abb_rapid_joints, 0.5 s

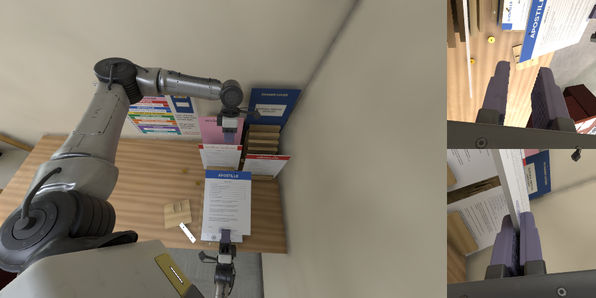R joints -32 -2 -24 82 -28 55 -81, 204 26 188, 73 60 33, -25 -20 95, 4. L joints 86 53 -97 104 108 -81 -3, 464 243 444, -29 -24 -93, -72 -59 38, 25. Torso joints 600. Base. Head 42 62. Camera 208 43 950, 35 31 -88, 67 -74 0
T_ROB_R: MoveAbsJ [-31.7,-1.9,-24.0,82.2,-27.6,55.1,-81.1], vmax, fine, tool0;
T_ROB_R: g_MoveTo 3.6;
T_ROB_L: MoveAbsJ [86.4,53.0,-97.0,103.7,107.8,-81.5,-3.0], vmax, fine, tool0;
T_ROB_L: g_MoveTo 24.8;
Set_torso [600.2];
Set_base [0.0,0.0,0.0];
Set_head [41.9,62.0];

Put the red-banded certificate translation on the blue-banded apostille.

T_ROB_R: MoveAbsJ [-34.6,-1.0,-21.3,73.3,-28.8,49.7,-83.3], vmax, fine, tool0;
T_ROB_R: g_MoveTo 0.0;
T_ROB_L: MoveAbsJ [83.7,48.0,-102.9,101.4,87.8,-73.2,2.5], vmax, fine, tool0;
Set_torso [599.0];
Set_base [-0.1,-0.1,0.0];
